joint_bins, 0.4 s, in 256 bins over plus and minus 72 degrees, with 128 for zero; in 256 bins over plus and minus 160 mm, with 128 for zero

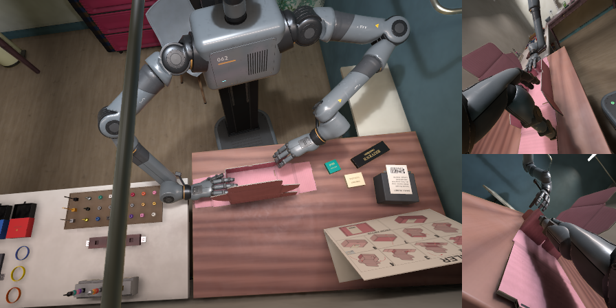R joints 48 72 -106 89 20 54 23, 440 -200 794, 13 58 -80, 7 80 59, 27, tips 58 103 74, 33 142 97, 6 152 102, -22 144 97. L joints 21 81 -44 137 94 -36 -35, 388 114 901, 3 -20 -98, -17 96 -20, 96, tips 17 13 122, 29 -106 123, 6 -107 125, -18 -107 121. Torso joints 673. Base. Camera 692 -101 1858, -35 -2 -94, 22 97 -10

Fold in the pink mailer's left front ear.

128 128 128 128 128 128 128 33 128 128 128 128 128 128 128 128 128 128 129 128 128 128 128 128 128 128 128 225 168 94 125 130 112 119 128 117 126 127 121 126 128 128 128 128
